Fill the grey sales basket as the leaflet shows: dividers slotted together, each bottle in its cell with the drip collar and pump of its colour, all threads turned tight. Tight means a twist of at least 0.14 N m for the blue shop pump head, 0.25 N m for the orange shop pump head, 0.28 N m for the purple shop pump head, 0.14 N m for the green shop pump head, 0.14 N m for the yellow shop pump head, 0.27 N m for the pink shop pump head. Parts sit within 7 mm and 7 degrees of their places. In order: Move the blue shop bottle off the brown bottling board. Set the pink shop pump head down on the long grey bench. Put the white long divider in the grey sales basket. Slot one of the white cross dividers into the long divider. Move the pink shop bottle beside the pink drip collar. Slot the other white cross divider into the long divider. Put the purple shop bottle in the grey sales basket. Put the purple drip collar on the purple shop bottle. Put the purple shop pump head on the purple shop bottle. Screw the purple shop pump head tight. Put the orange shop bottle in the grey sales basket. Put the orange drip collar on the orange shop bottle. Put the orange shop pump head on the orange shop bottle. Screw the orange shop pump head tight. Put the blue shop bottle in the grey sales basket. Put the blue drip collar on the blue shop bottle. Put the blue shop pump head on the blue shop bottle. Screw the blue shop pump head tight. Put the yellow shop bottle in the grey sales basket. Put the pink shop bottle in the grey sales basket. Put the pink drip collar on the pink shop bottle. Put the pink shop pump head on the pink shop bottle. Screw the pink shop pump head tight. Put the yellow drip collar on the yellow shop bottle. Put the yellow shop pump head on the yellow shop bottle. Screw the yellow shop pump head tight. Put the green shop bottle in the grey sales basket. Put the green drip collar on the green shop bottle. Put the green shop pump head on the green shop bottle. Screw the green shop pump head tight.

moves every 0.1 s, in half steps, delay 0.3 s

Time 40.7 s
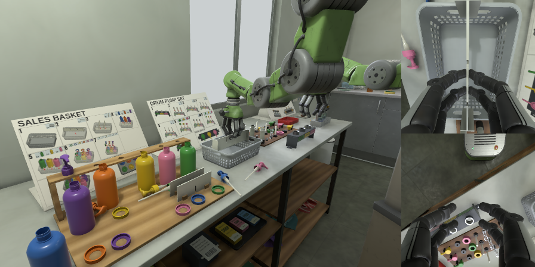C518 R633558508500600500403500477041t518471647i518528647m482528647r482472647e651508434 L536585495500600498432502573000t519505645i518493646m482493646r482506646e553522421

L501518497
L501510497
hold
hold
L501500497
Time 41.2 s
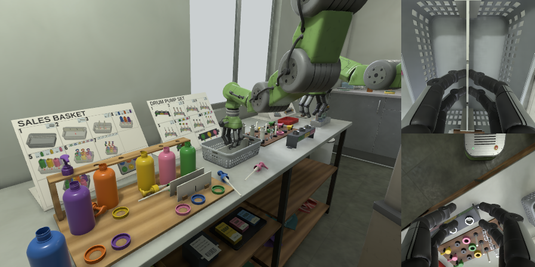C518 R633558508500600500403500477041t518471647i518528647m482528647r482472647e651508434 L536594495501600499432502573000t519505645i518493646m482493646r482506646e553524421

Lt500481489i500531480m500531480r500470481
Lt500493497i500512495m500512495r500489495
Lt500501500i500499500m500499500r500501500
Lt500501500
Lt500501500i500498500m500499500r500501500
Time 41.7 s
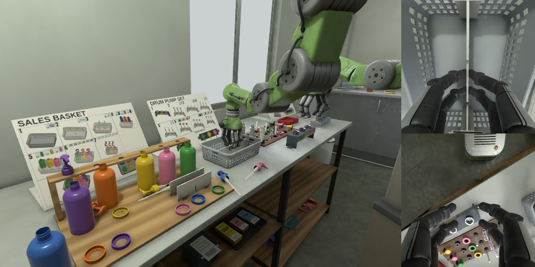C518 R633558508500600500403500477041t518471647i518528647m482528647r482472647e651508434 L536595495501600499432501573000t519506646i518493646m482493646r482506646e553525421

Lt500501499i500498499m500498499r500501499
Lt500505499i500495499m500495499r500506499
Lt500509500i500493500m500491500r500510500
Lm500493501r500508501
Lt500504501i500497501m500496501r500504501
L499494498
